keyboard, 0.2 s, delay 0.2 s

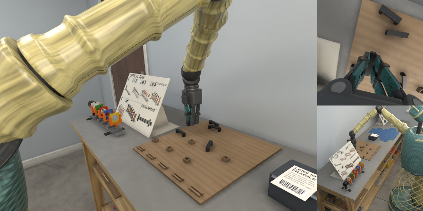R 131 353 860, 0 100 0, 58 0 -82, 13. Base. Camera 1284, -2 30 95, 100 8 0

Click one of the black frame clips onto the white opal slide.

> a44 r10 s19 x13
